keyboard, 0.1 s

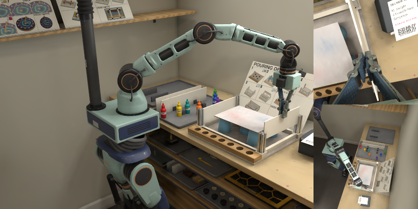R 522 616 1393, -1 100 -1, 61 0 -79, 3. Base. Camera 1647, -1 37 93, 100 4 0

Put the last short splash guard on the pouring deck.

> f11 x3
